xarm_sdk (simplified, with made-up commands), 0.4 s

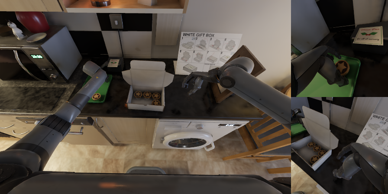R 510 -217 164, -18 39 -91, 98 19 -11, 36, tips 17 21 124, 26 73 124, 6 73 125, -13 41 66. L 739 336 26, 21 -21 -96, -70 -72 0, 47, tips 17 -3 124, 27 -89 125, 6 -44 75, -13 -40 66. Base. Head 1 52. Camera 125 1 589, 61 1 -79, 1 -100 0
right.set_servo_cartesian([509.9, -217.3, 164.4, -173.2, -24.3, 98.4])
right.set_gripper_position(321)
right.move_thumb(17.0, 20.6, 123.6)
right.move_index(25.9, 73.3, 124.4)
right.move_middle(5.6, 73.3, 124.8)
right.move_ring(-13.2, 40.7, 66.1)
left.set_servo_cartesian([738.5, 335.7, 26.2, 179.7, -16.9, -44.1])
left.set_gripper_position(414)
left.move_thumb(16.7, -3.1, 123.9)
left.move_index(27.4, -88.9, 124.7)
left.move_middle(5.6, -43.9, 74.7)
left.move_ring(-13.1, -40.4, 66.4)
base.move(0.0, 0.0, 0.0)
head.move(0.8, 52.4)

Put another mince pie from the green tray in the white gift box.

right.set_servo_cartesian([509.6, -217.5, 164.3, -173.2, -24.3, 98.4])
right.set_gripper_position(316)
right.move_thumb(16.5, 21.1, 122.7)
right.move_index(26.0, 72.7, 124.4)
right.move_ring(-13.4, 40.6, 65.8)
left.set_servo_cartesian([738.8, 335.8, 24.1, 179.9, -17.0, -44.2])
left.set_gripper_position(402)
left.move_thumb(16.8, -4.6, 123.9)
left.move_index(27.1, -86.0, 124.7)
left.move_middle(5.6, -43.9, 74.8)
left.move_ring(-13.2, -40.4, 66.0)
